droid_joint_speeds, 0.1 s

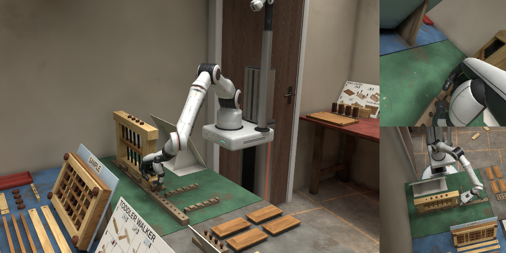R joints -30 53 80 156 -79 -26, 673 175 845, 4 -10 -99, 28 -96 10, 15, tips 24 40 155, 25 92 156, 9 62 105, -14 57 94, -30 55 85. Torso joints 577. Base. Camera 1351 1583 1595, -52 -81 -29, -84 54 0

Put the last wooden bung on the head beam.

[0.02, 0.15, 0.03, -0.06, 0.11, 0.11, 0.89, 0.000, 0.000, 0.000, 0.000, 0.000, 0.000, 0.000, 0.000, 0.000, 0.000, 0.000, 0.000, 0.000, 0.000, 0.000, 0.000, 0.000, 0.000, 0.00]
